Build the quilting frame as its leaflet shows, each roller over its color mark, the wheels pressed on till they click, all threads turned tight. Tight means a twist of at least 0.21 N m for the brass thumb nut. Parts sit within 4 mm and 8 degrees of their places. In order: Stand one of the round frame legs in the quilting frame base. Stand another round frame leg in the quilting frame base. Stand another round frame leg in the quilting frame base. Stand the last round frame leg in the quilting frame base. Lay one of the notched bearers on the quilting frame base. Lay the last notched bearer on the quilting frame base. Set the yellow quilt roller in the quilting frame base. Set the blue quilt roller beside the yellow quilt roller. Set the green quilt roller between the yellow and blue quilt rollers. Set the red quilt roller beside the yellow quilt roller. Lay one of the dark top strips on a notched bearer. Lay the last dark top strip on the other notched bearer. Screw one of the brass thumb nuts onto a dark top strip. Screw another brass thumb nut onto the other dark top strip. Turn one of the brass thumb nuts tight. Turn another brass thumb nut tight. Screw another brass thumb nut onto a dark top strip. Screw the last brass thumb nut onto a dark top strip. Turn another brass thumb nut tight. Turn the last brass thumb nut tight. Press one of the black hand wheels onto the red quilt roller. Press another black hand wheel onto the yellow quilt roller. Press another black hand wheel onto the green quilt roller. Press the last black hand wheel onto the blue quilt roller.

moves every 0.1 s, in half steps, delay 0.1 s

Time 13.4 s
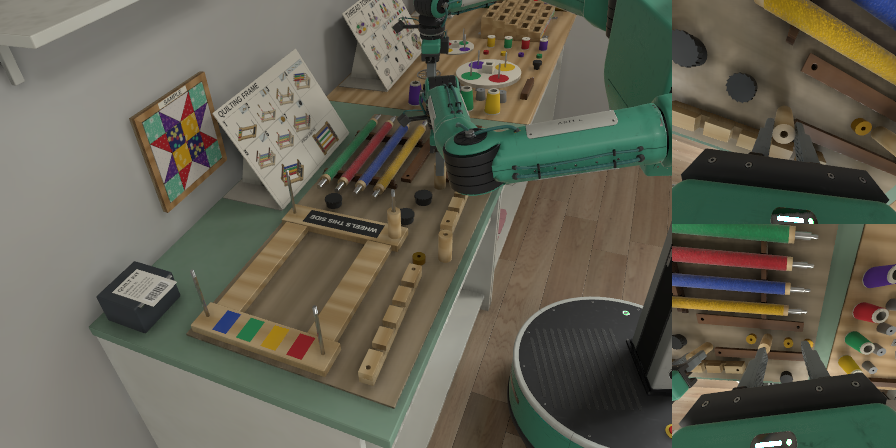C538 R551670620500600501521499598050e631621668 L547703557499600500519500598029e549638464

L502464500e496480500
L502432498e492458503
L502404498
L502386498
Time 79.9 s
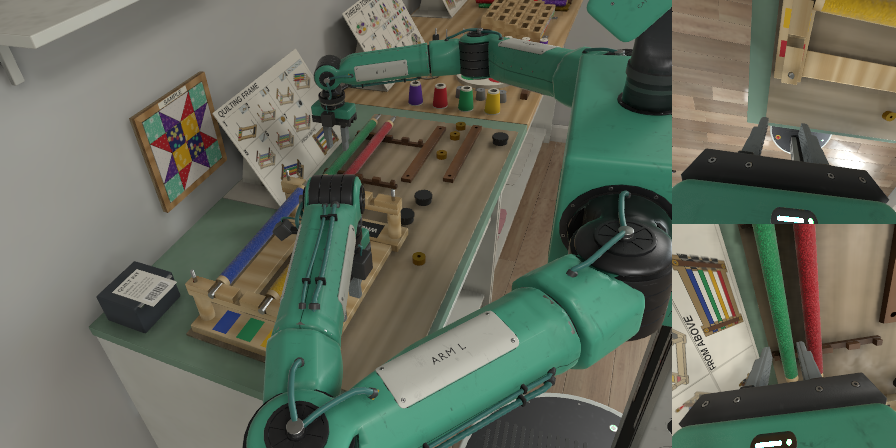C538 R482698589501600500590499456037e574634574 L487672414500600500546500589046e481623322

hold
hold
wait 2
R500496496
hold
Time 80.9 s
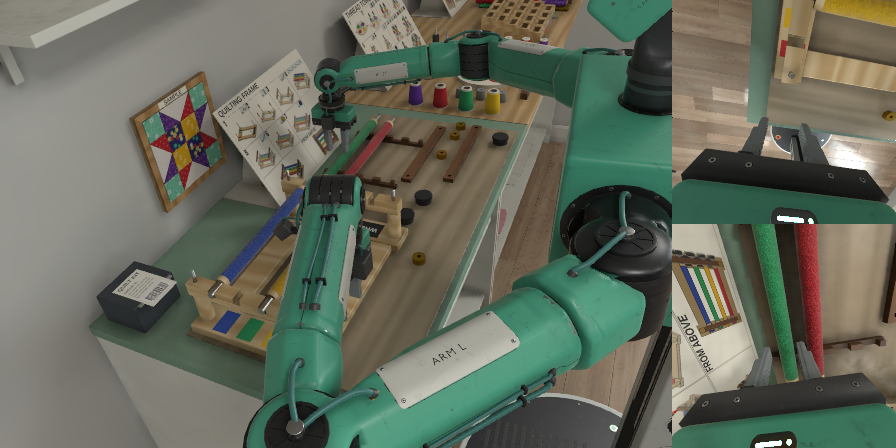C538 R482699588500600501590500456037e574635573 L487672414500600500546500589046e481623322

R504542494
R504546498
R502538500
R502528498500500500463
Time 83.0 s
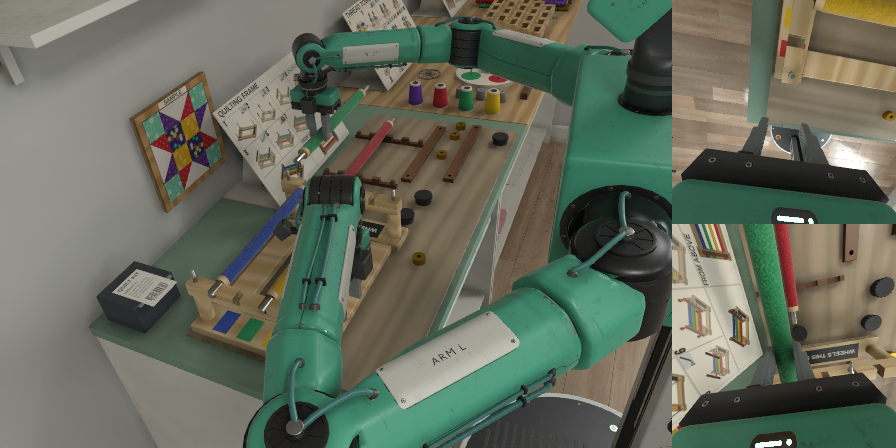C538 R473672555500600501589500455026e565625570 L487672414500600500546500589046e481623322

R466504376e437498457
R466504376
R467504378
R467504378
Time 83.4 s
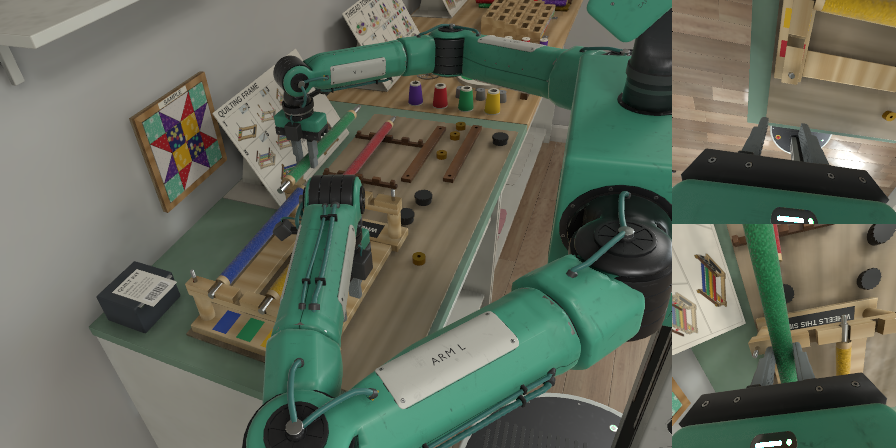C538 R465673528500600501589500455026e553626561 L487672414500600500546500589046e481623322

R466504376
R469504378
R469504378
R467504380500500500500
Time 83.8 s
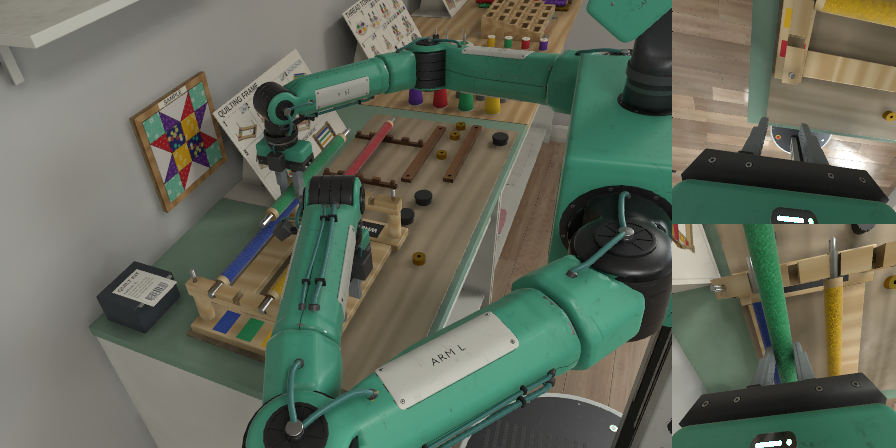C538 R458675501500600501590500455026e539627547 L487672414500600500546500589046e481623322

R467504380
R469504384
R474502396
R482500427
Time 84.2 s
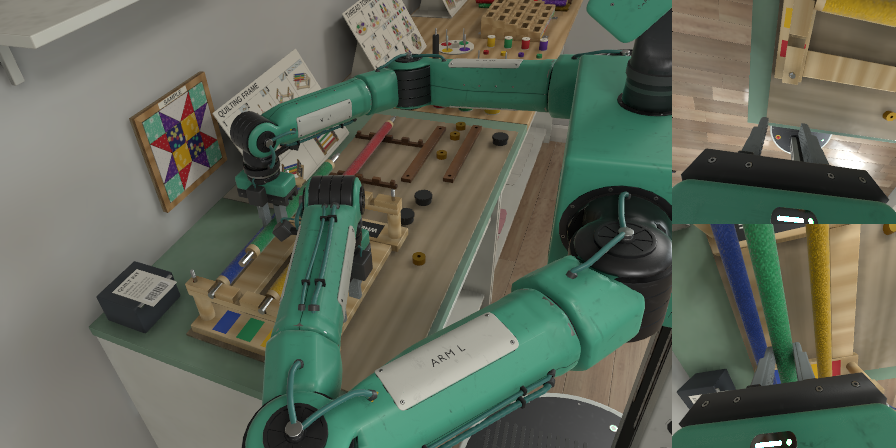C538 R451677475501600501589500455026e527627528 L487672414500600500546500589046e481623322

R491498457
R499498482
hold
hold
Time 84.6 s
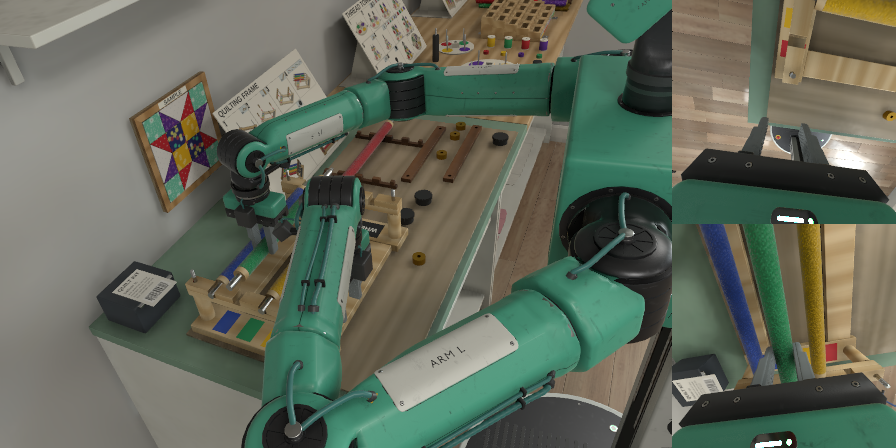C538 R448677463500600501589500455026e523627519 L487672414500600500546500589046e481623322

hold
hold
hold
R504496504
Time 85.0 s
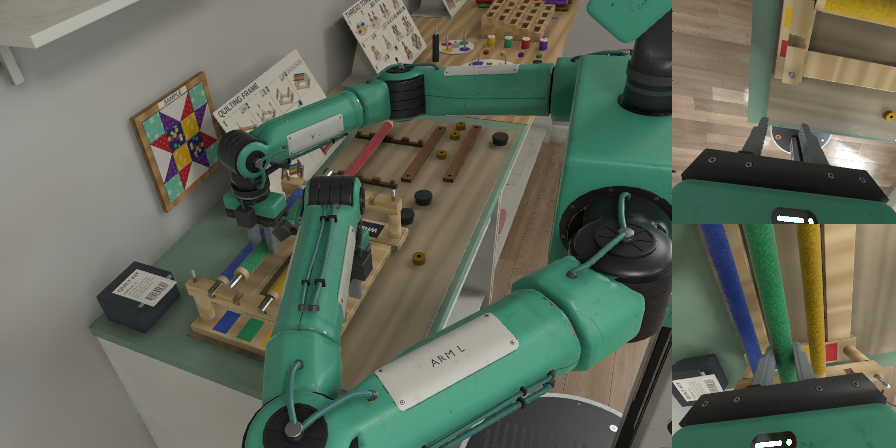C538 R448677463500600500590500455026e523627519 L487672414500600500546500589046e481623322

R504496506502500498500
hold
hold
R504504504504500500500
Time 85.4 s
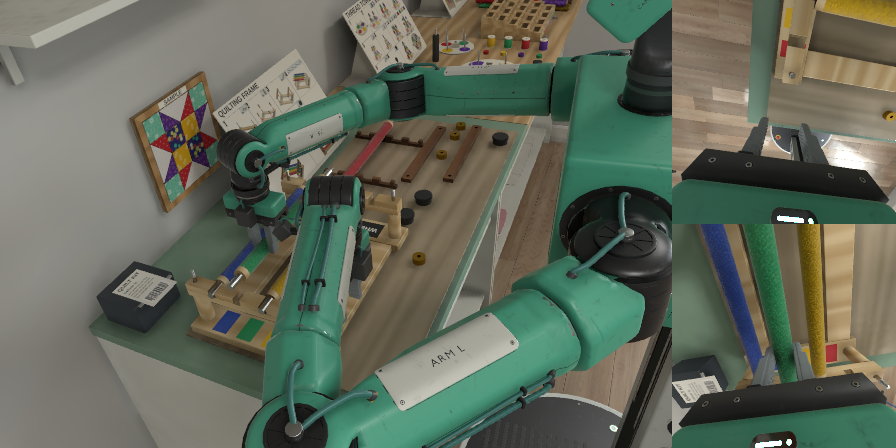C538 R448677464501600501590499455026e522627519 L487672414500600500546500589046e481623322

R505512508506500498500
R505516508506500498500
R504518504504500498500
R504518502504500498500
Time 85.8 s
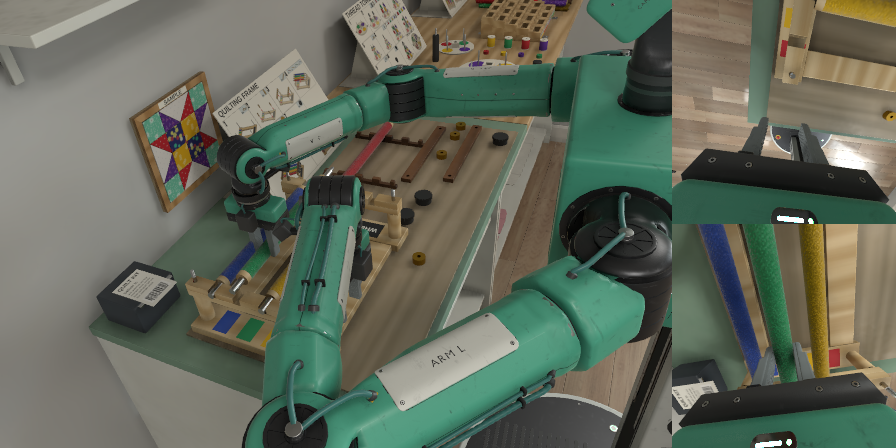C538 R448680465502600504590500455026e522628518 L487672414500600500546500589046e481623322

R504518502
R502514500
R502510498
R502508498498500502500
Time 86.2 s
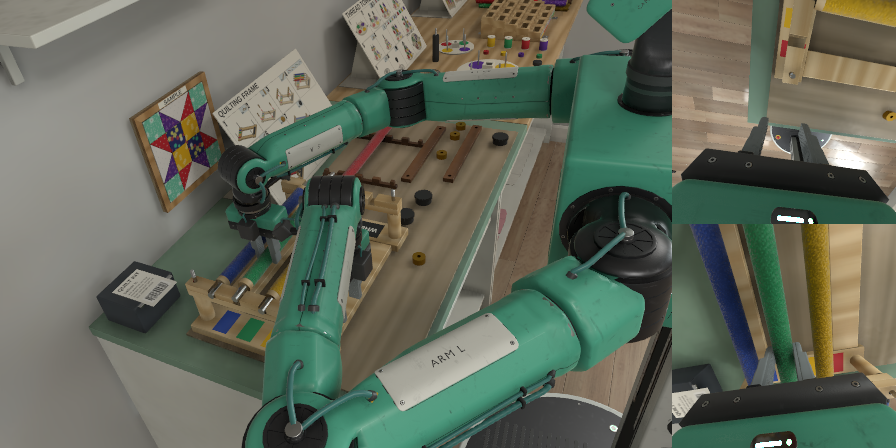C538 R448685465503600505590500455026e522630517 L487672414500600500546500589046e481623322

R502510500
R502510502498500502500
R504508502496500502500
R504504504
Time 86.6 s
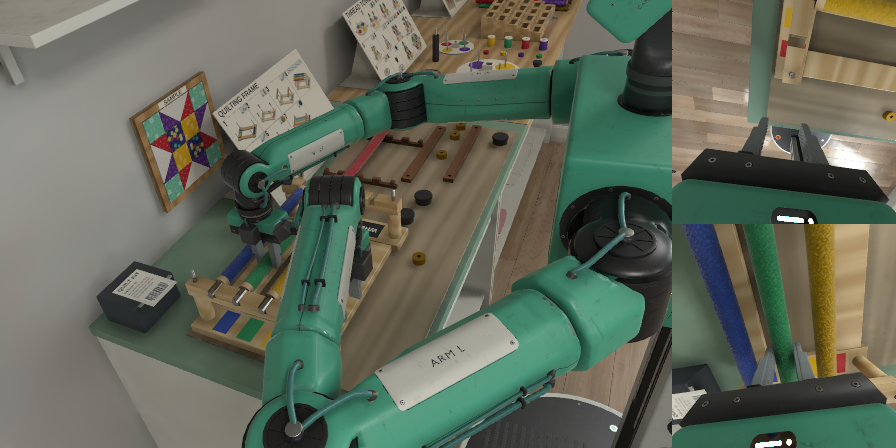C538 R448688464501600503590500456026e523631518 L487672414500600500546500589046e481623322

R504502504
R504500502500500500500
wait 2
R504502500498500500518
hold
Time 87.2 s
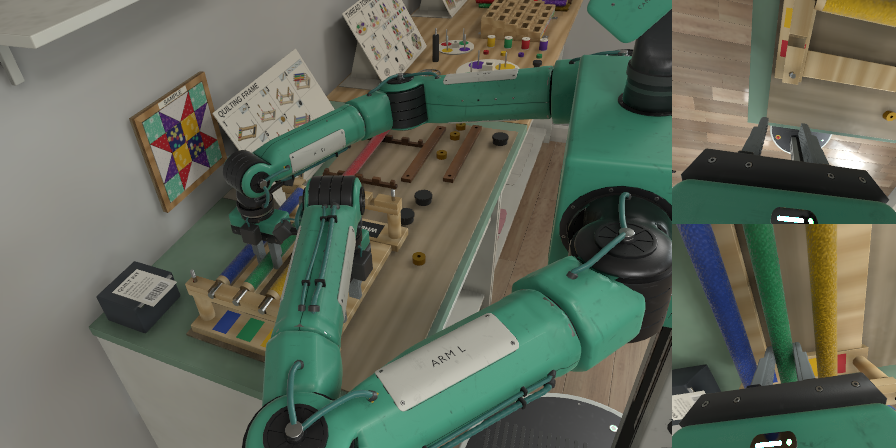C538 R448688465501600501590500456026e523632519 L487672414500600500546500589046e481623322

hold
hold
R502494502
R502480502
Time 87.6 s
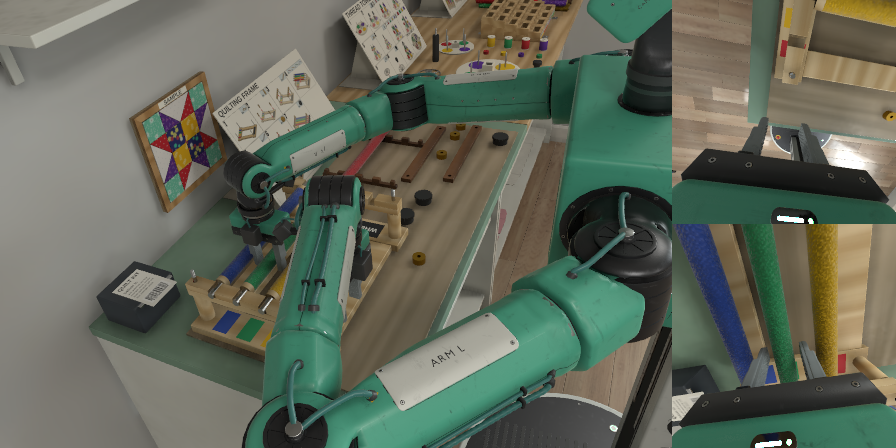C538 R448689464501600501590500456044e523633519 L487672414500600500546500589046e481623322

R504462506
R514442527
R524430554
R537444587
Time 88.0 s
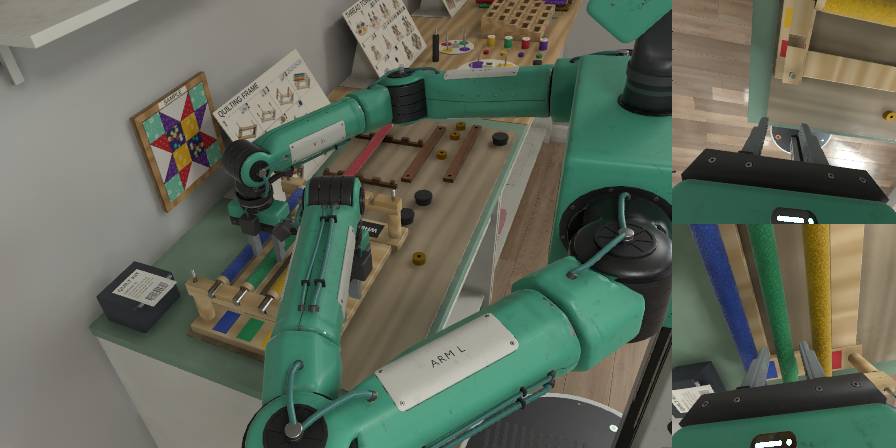C538 R449682467501600501590500456044e524629522 L487672414500600500546500589046e481623322

R546470609500500500500
R549492619
R551504620
R551510618
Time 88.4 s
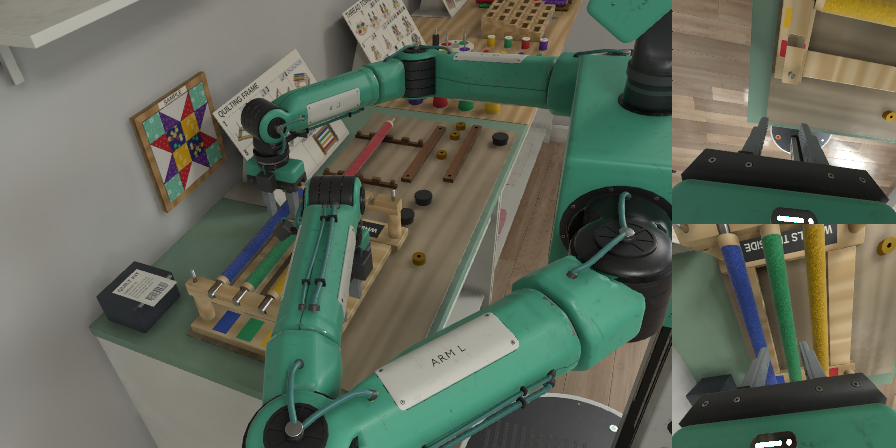C538 R457674489500600501590500456044e534626541 L487672414500600500546500589046e481623322

R549510619
R549510621
R551512618
R551512618
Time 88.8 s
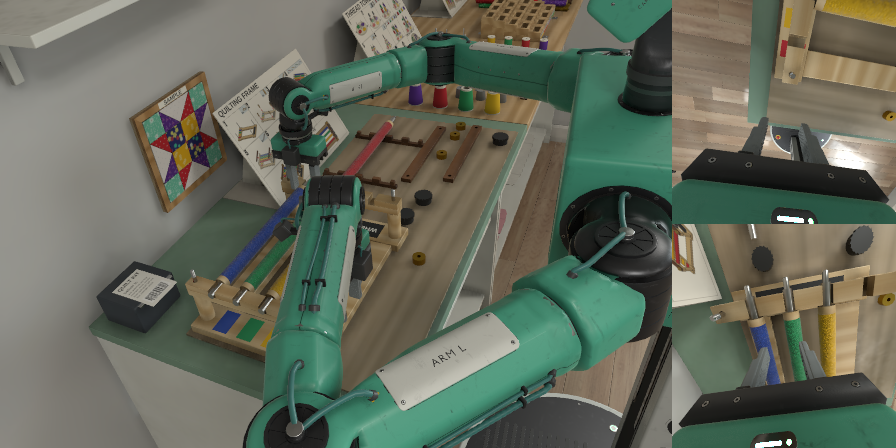C538 R467676515500600500590500456044e549627558 L487672414500600500546500589046e481623321

R551510618
R549510619
R549510619502500502500
R549512617
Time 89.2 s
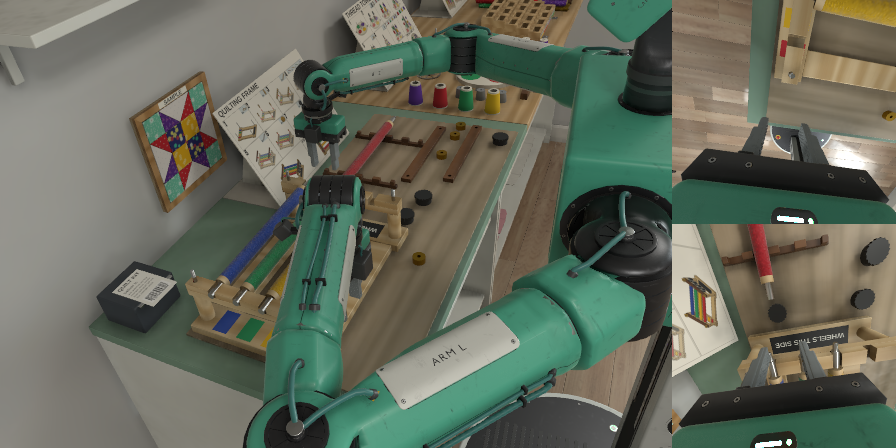C538 R477679541501600500590499456044e566628570 L487672414500600500546500589046e481623322

R551514616
R549522615
R547534611
R539554593
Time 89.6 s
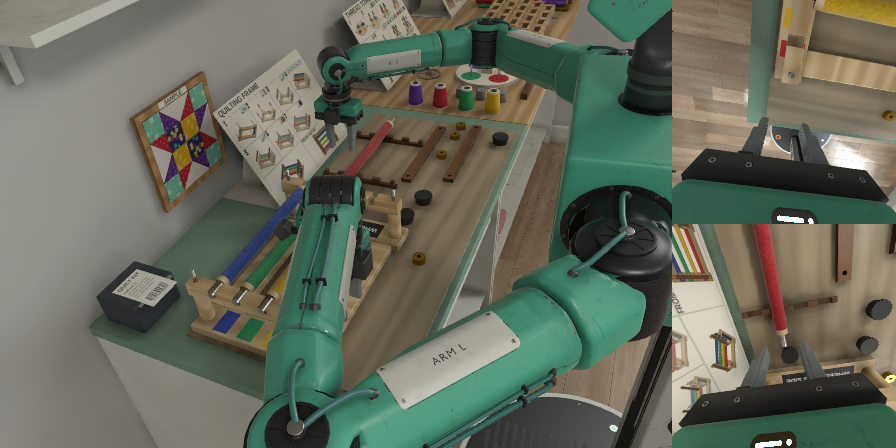C538 R488683567500600501590500456044e581629577 L487672414500600500546500589046e481623322

R532566572
R519558539
R507540512
R502520500
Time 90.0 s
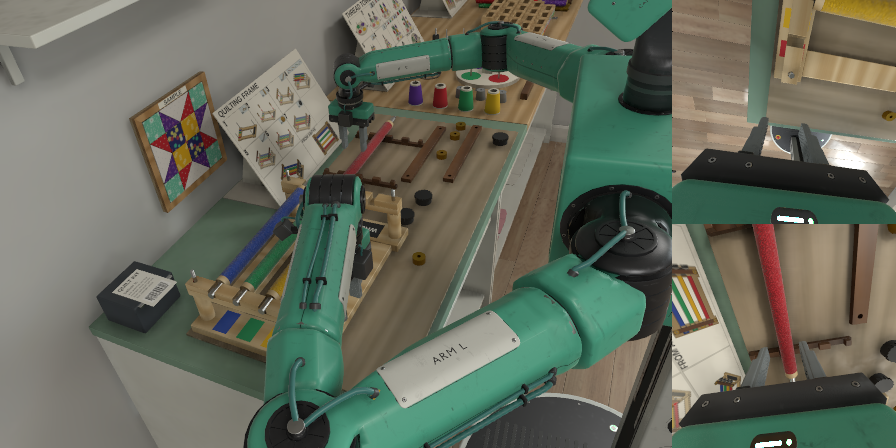C538 R494696583500600500590500456044e587633579 L487672414500600500546500589046e481623322

hold
hold
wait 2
R500498496
hold
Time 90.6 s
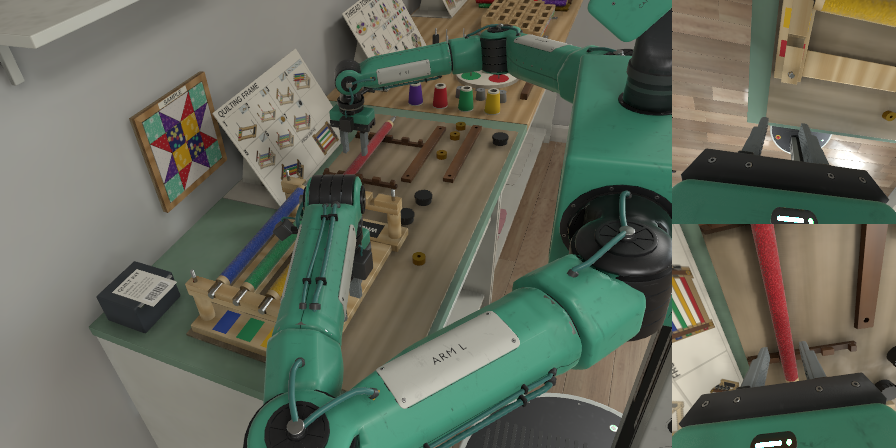C538 R494699583500600501590500456044e587634579 L487672414500600500546500589046e481623322

hold
R502496498
hold
hold
R502512496 L507498487
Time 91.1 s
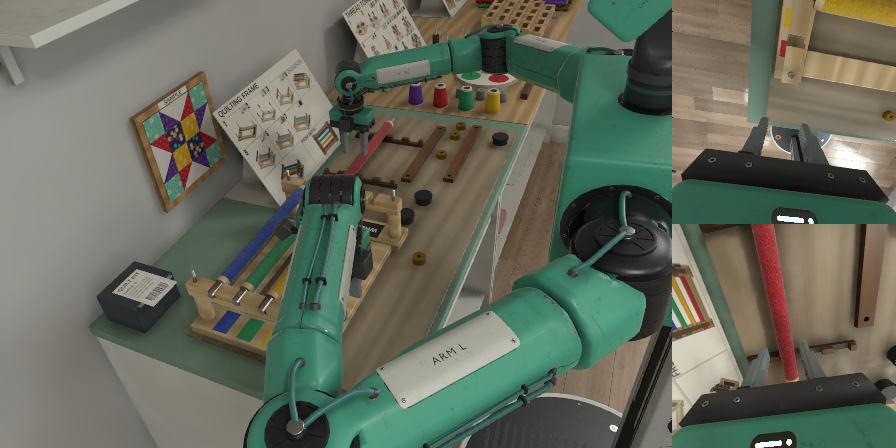C538 R494699583500600501590500456044e587634579 L487672414500600500546500589046e481623322

R502528494 L512498473
R502540494 L519500454500502500500
R502544496 L524500442
R502538496 L522498448
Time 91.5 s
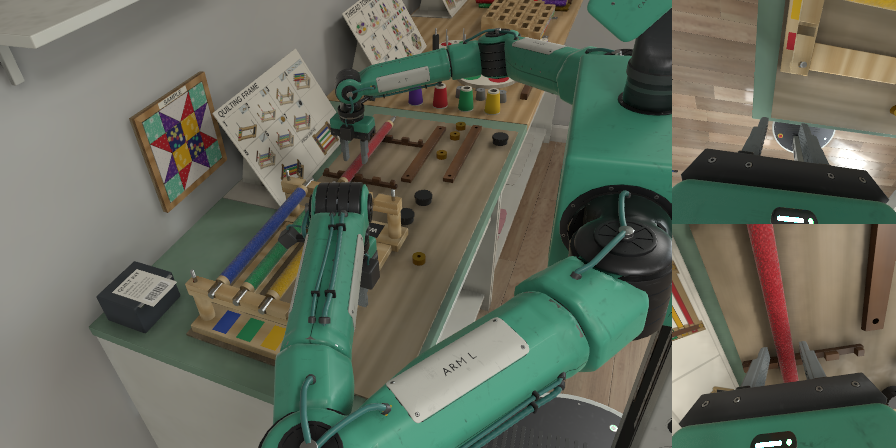C538 R494706582500600500590500456044e586636578 L490672407500600500546500589046e484623316

R502530498500500500460 L515498465500502500500
R502516500500500500460 L507500483
R502504500500500500460
L502498500
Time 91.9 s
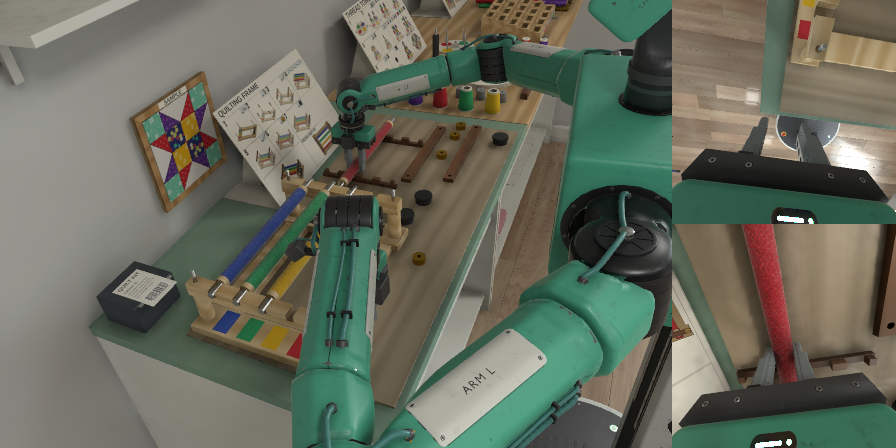C538 R493711582500600501590500456026e585639577 L493672401500600500547500588046e489623308

R504496498
R504484498
R502462498
R502426496
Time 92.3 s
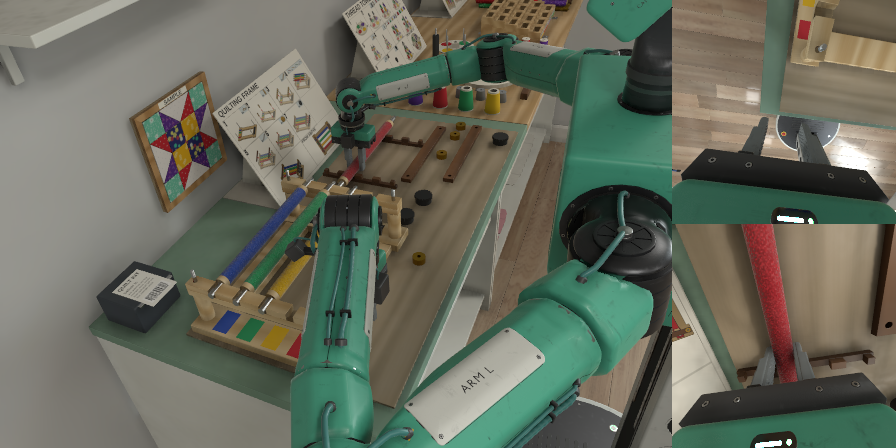C538 R494709582500600500590500456026e586639577 L493672401500600500547500588046e489623308

R499398490
R496384470
R492386448e486456501
R488406421
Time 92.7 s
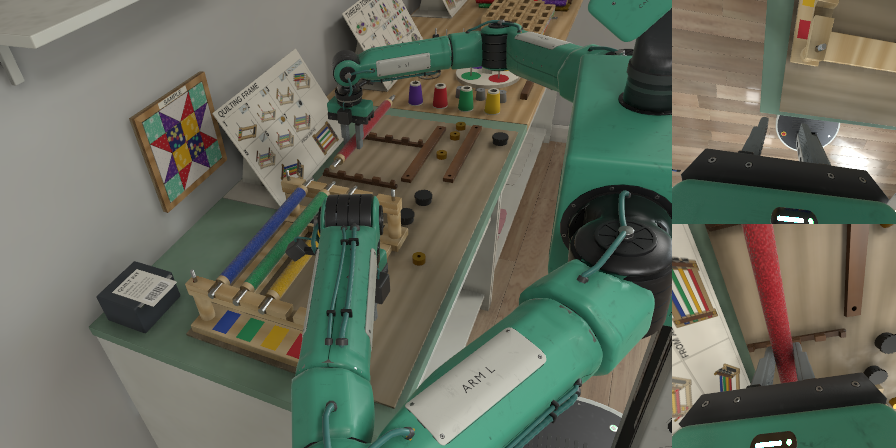C538 R493688577500600500590500455026e587632579 L493672401500600500547500588046e489623308

R484430397
R483460381
R480478375
R480492373
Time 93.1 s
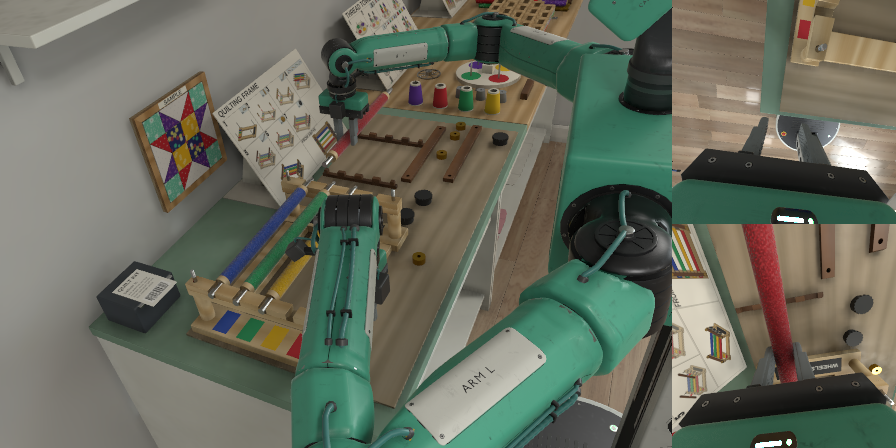C538 R490676555500600501589500455026e581627578 L493672401500600500547500588046e489623308

R480498371
R480500371
R480500373
R482500375e427498457
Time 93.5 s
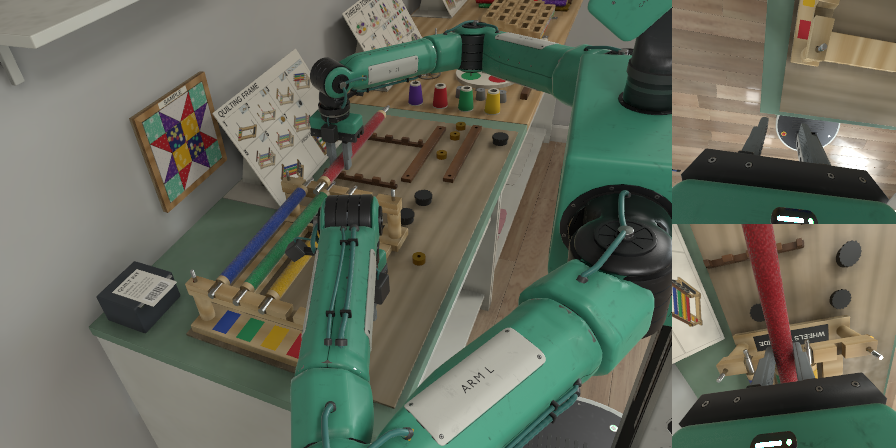C538 R485676527500600501589500455026e569628572 L493672401500600500547500588046e489623309

R482500375
R482498373
R482498373
R482500375
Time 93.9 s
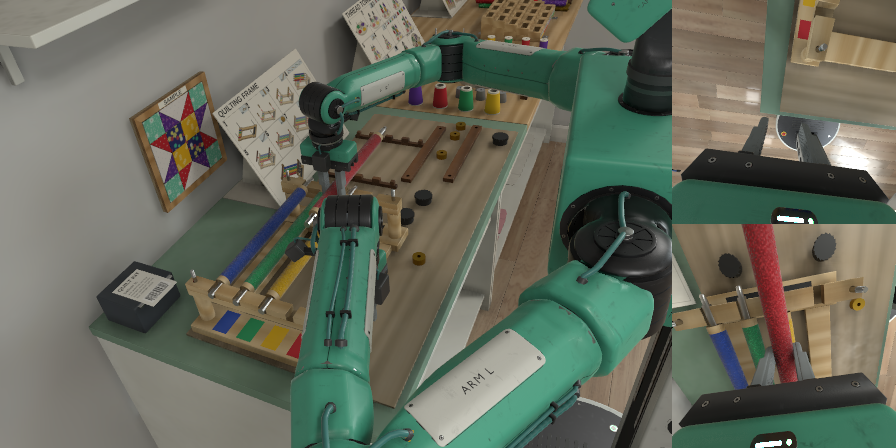C538 R481676500500600501589500455026e554629562 L493672401500600500547500588046e489623309

R482500375500500498500
R483498377
R483498377
R483498383
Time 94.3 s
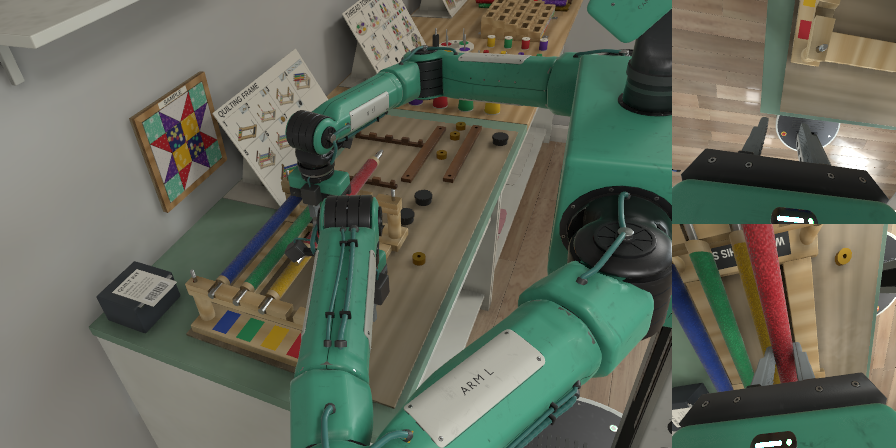C538 R477677472501600501589500455026e538630546 L493672401500600500547500588046e489623309

R486500395
R492498422
R496498454
R499496482
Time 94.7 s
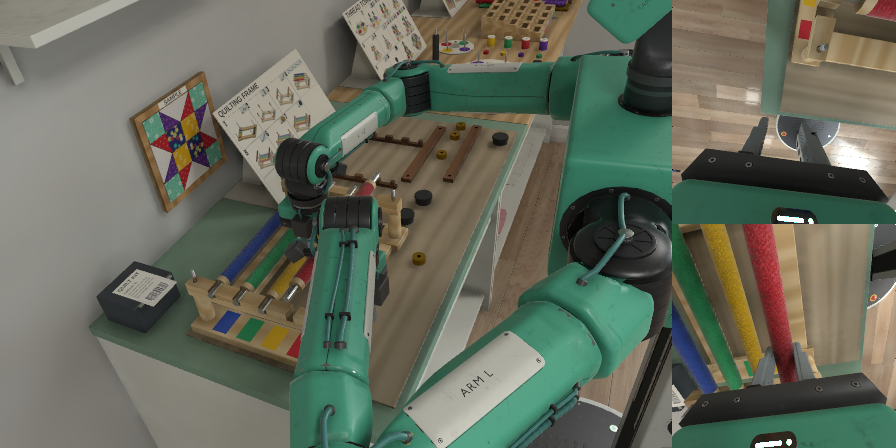C538 R474677452501600501589500455026e527630529 L493672401500600500547500588046e489623309

hold
hold
hold
hold
hold
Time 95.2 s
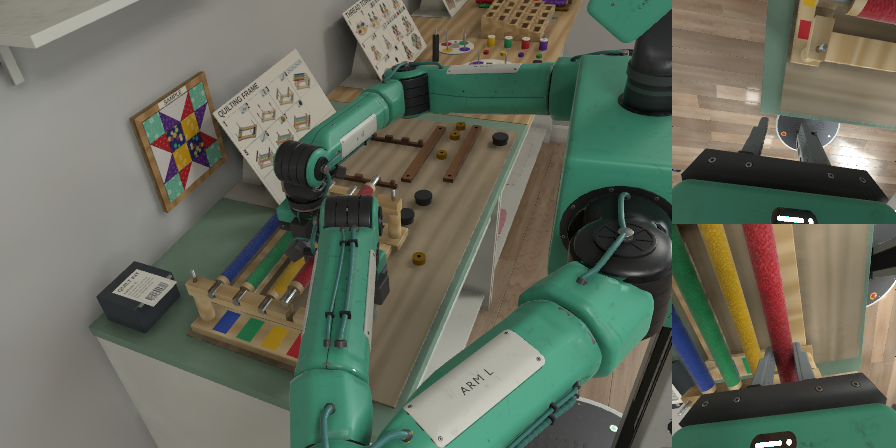C538 R474677450500600501590500455026e526630527 L493672401500600500547500588046e489623309

R504498504 L504498502
R504498506 L504498504
hold
R504496502
hold
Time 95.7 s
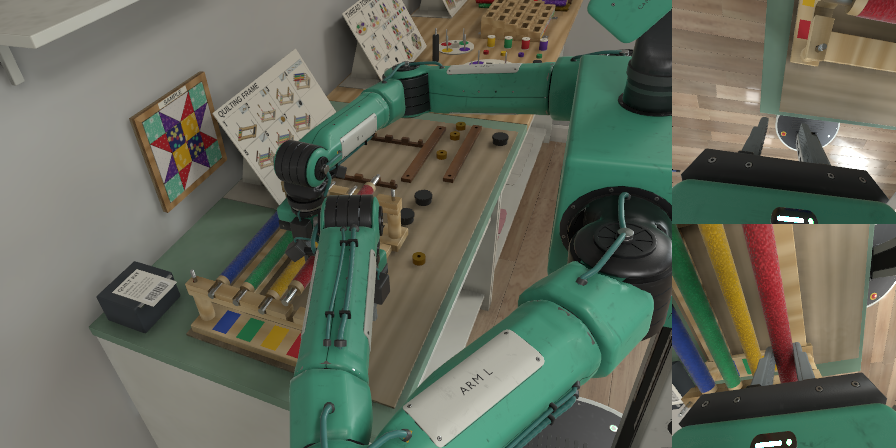C538 R474678451500600501589500455026e526630527 L493672401500600500547500588046e489623309

hold
R502506506504500498500
R503514508506500498500
R502518506506500498500
R502518504506500498500
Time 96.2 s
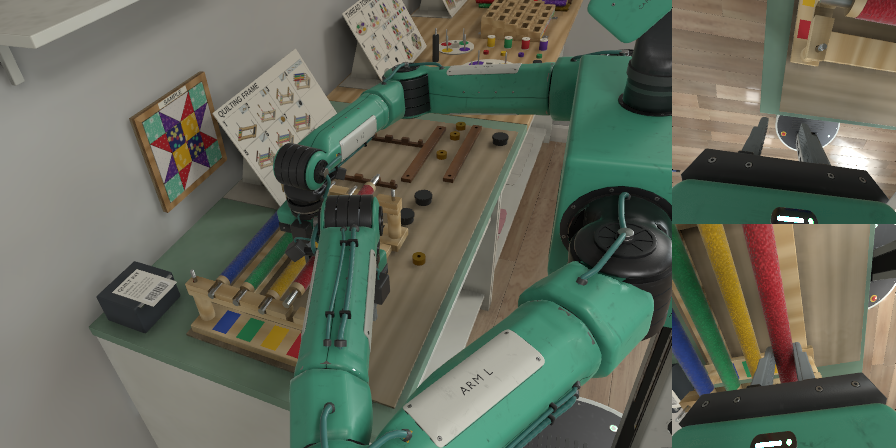C538 R474679452501600503590500455026e526630527 L493672401500600500547500588046e489623309

R504518502
R504516500
R502514500
R502512498
